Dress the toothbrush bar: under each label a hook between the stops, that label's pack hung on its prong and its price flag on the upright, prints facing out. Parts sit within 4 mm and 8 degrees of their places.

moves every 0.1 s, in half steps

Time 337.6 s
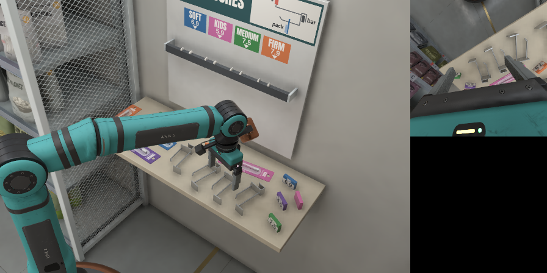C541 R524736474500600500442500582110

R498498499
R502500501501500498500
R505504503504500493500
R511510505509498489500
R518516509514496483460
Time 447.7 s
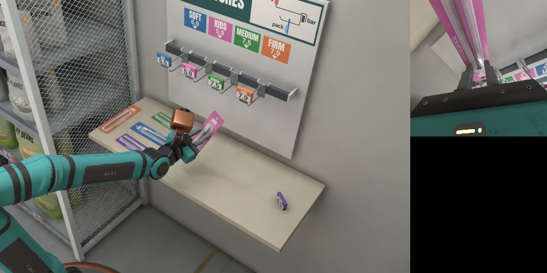C541 R508731524568502574431466564025

R431450531513484451500
R431450536513484451500
R431450538513484451500
R435452543513486448500
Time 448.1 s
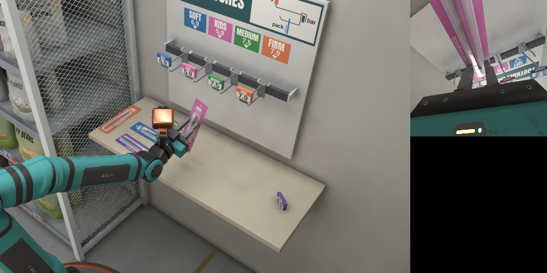C541 R498723529559481578420482557025

R441452549512486450500
R458454563511488455500
R477456574511490462500
R502466576509492472500
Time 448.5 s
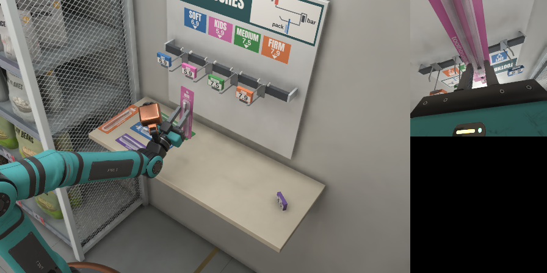C541 R492717538548463580414498551025

R519478568
R526486551
R524492533501500498500
R515494517
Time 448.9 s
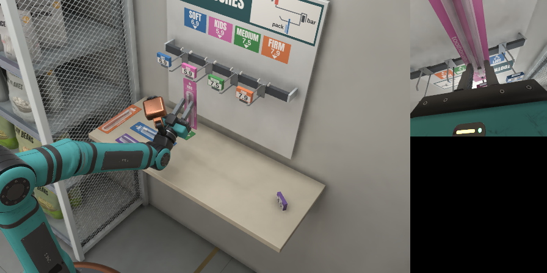C541 R495715547545460580413501550025

R507496507
hold
hold
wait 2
R507498504497496501500
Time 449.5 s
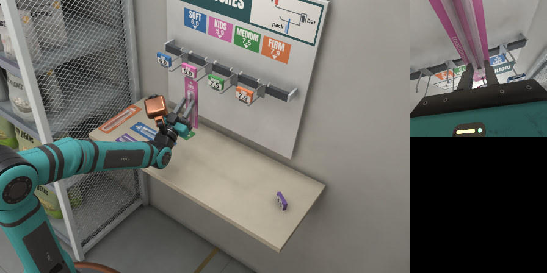C541 R496714547546460579413501550025

R514500512496494502500
R519506518
R521510523
R522512529499498502500
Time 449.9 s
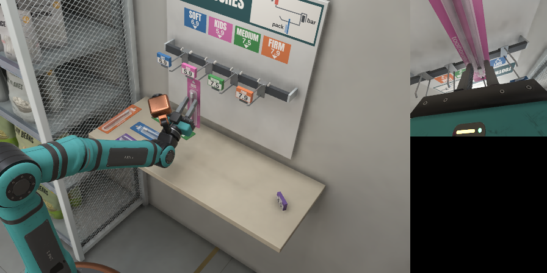C541 R499715550544462581412501548025

R524508533
R526506534
R525502531
R521502526
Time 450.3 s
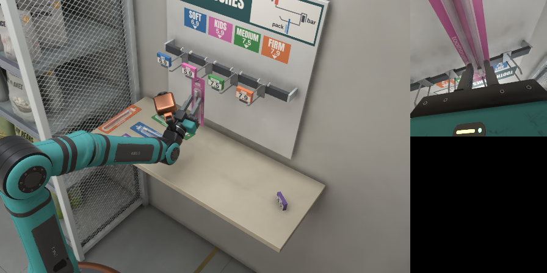C541 R502717555544462582412501547025

R516504520
hold
hold
hold
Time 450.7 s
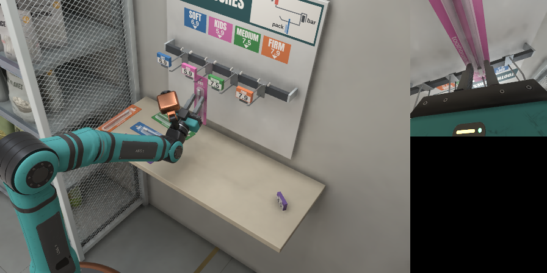C541 R504718558544462582412501547025

hold
hold
hold
hold
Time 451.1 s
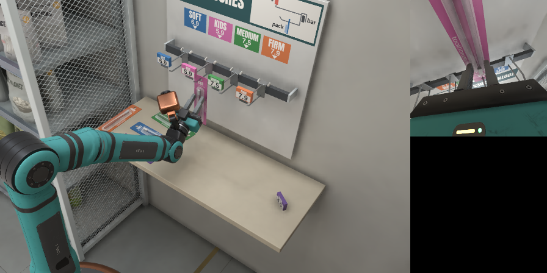C541 R504718558544462581412501547025

R500498500500500500517
hold
hold
R499498497
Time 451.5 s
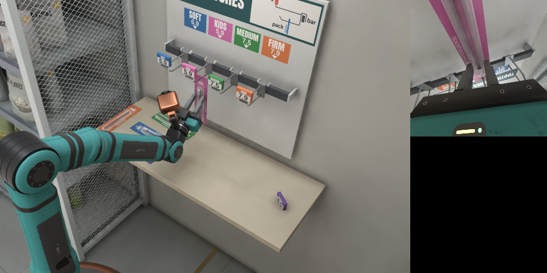C541 R505718558543461581412501547027

hold
hold
hold
R498498499500502500500
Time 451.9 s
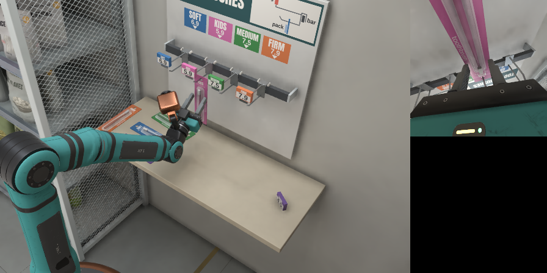C541 R505718558544462582412501547042

R500498500500504500500
R502498501500506500500
R502498504500510500500
R504496505500512500500
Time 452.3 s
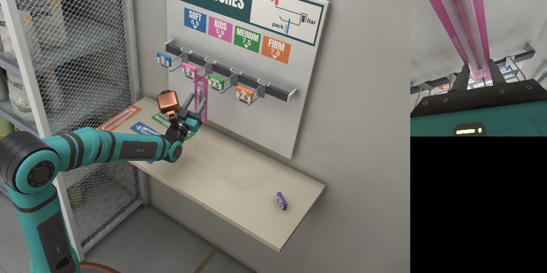C541 R505718558546462580413501550042

R504496505500514500500
hold
hold
R500498500
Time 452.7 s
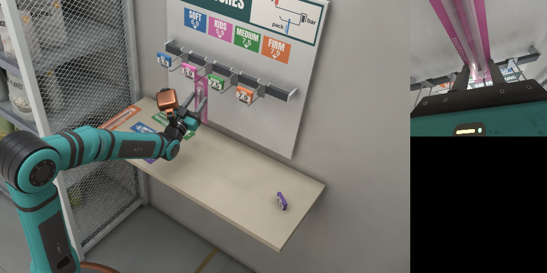C541 R506718559550462578416501555042

hold
hold
R490496486
R481494471502500501500
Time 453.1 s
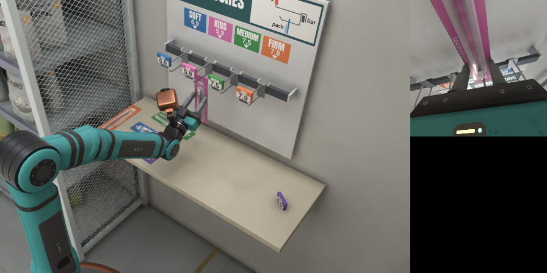C541 R505718559551462577416501555042

R467494452
R457498438
R445510427502506508500
R436522426503512517500
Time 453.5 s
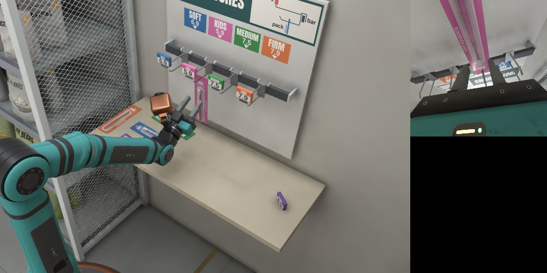C541 R500718551551462577417499555042

R438536442504520527500
R448548466506526535500
R462556492505530539500
R472560510503532543500
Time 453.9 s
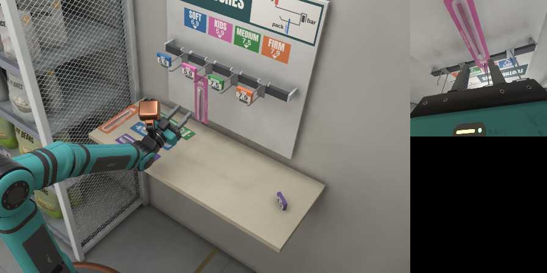C541 R492724544565469569425485564042

R477560521503532543500
R480558527502530544500
R482558531502530544500
R485556533502530544500
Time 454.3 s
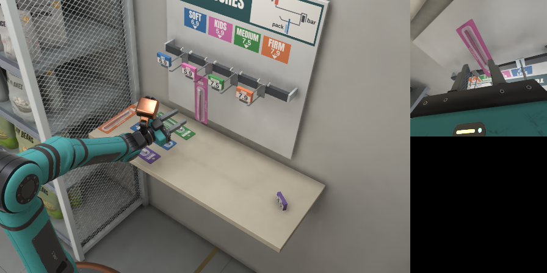C541 R489733548581485557442469575042

R485556538499532545500
R486554539499532545500
R485554541499532545500
R484552542499530545500
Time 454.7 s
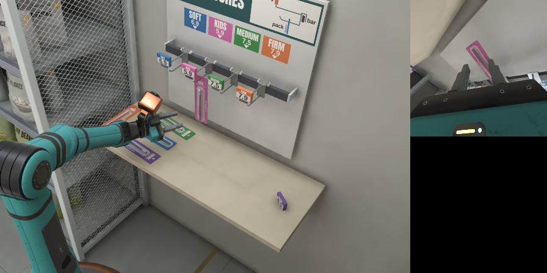C541 R487742554590506543463459583042

R485552545499530545500
R485550545499530545500
R485548545497532544500
R486544543496532545500
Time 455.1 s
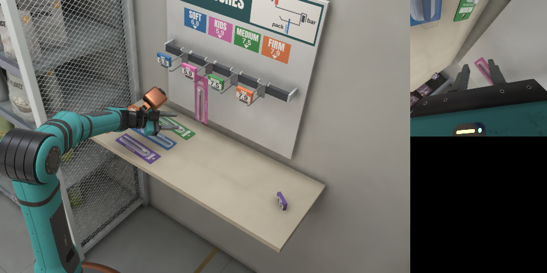C541 R484750561592528528488454588042

R485542545496530545500
R486540546498530547500
R486536546499530545500
R486532546499528545500
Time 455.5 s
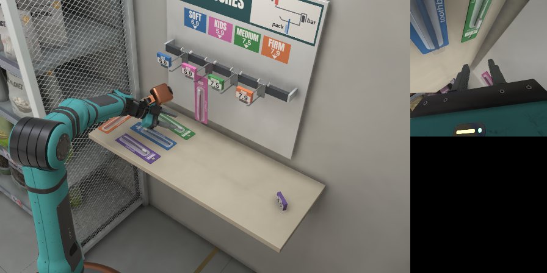C541 R482757568586550512513455589042

R487528544498528547500
R489524545498528547500
R490520544498528547500
R492520545498528547500
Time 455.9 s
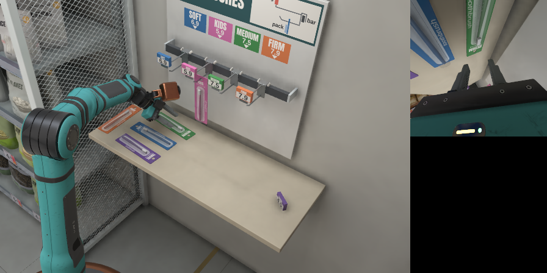C541 R481761575572569499536463586042

R494518542498526547500
R497516537498526547500
R499514533500524543500
R501512527501520539500
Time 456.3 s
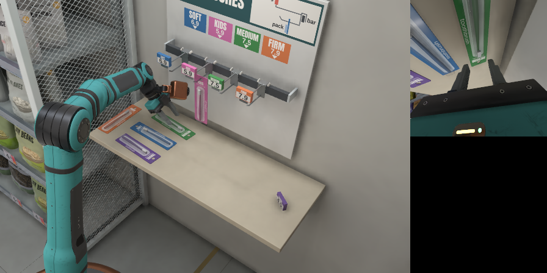C541 R480764582553584489555475580042

R503510521499518533500
R503506517500514529500
R502504511500510522500
R503500507500508514500
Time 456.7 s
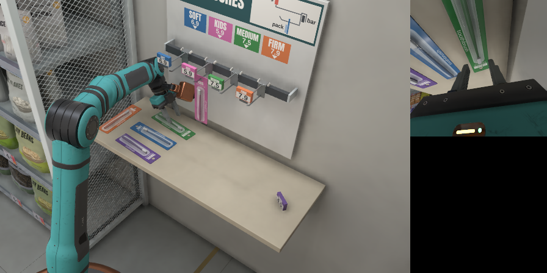C541 R480766585537592485565486574042

R501500503
hold
hold
R499498497502500501500
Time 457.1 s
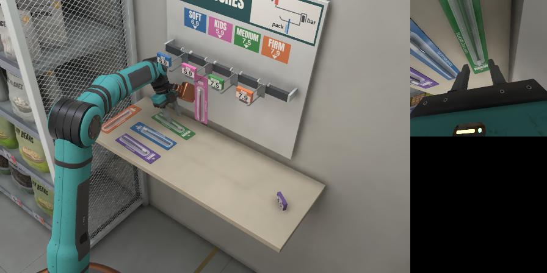C541 R480766586534593484567488573042

hold
hold
R503508495
R509520494
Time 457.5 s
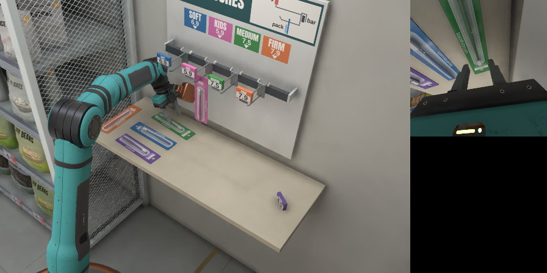C541 R480767586533593485567488573042

R513536492
R513542492
R510540492
R507530493
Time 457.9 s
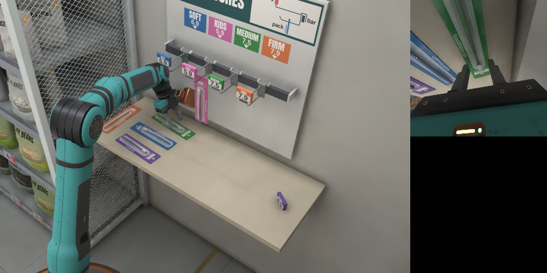C541 R482773585533593485567488573042

R504518493
R502508497
hold
R499498497500500500481
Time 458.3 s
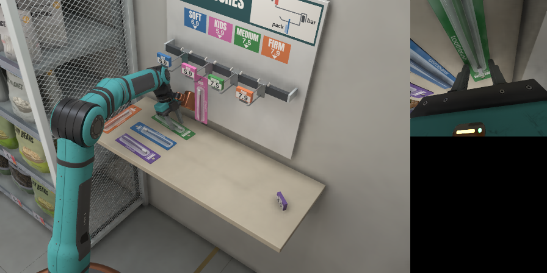C541 R483775585533593485567488573042

hold
hold
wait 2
R500498500500500500497
R500498500500500500497
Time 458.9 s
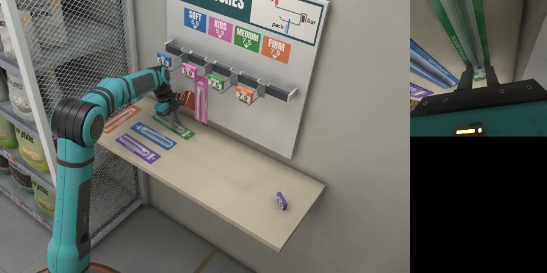C541 R483775585533593485567488573026

R499498497500500500497
R499496497
hold
hold
R499482497
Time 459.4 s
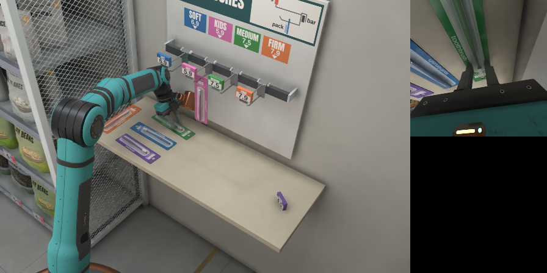C541 R483775585533593484567488573026

R498466499501498498500
R491444499501498496500
R482430498502494489500
R464426496503490481500
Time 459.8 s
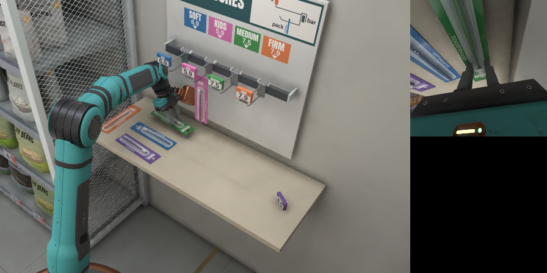C541 R482769585535592485566487574026

R448432492504484469500
R437440490505478460500
R435444483507476457500
R440448475508474455500
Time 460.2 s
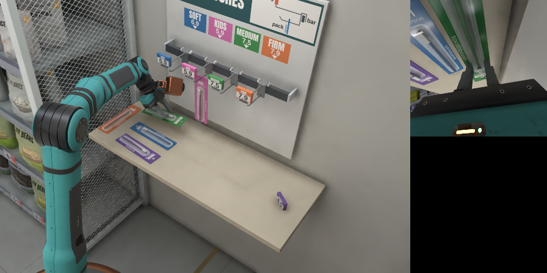C541 R473759583555583493553472580026

R447448467509474453500
R457448460509474453500
R466448453509474453500
R478448447510474456500
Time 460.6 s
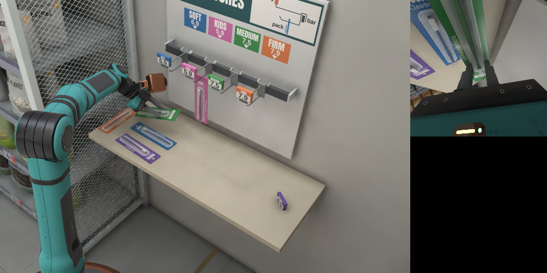C541 R466751577574567506533457584026

R488448442510474456500
R498450438508474455500
R505452434509474453500
R514454432509474453500
